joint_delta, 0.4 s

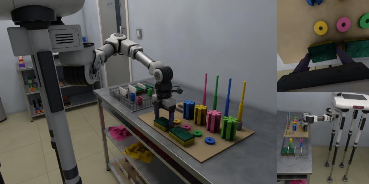R joints -45 104 104 135 90 70 -93, 560 -117 43, 0 0 -100, 8 -100 0, 84. Torso joints 628. Base. Camera 66 -739 471, 47 81 -33, 85 -52 -5

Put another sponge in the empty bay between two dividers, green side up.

R495509483503482506504496
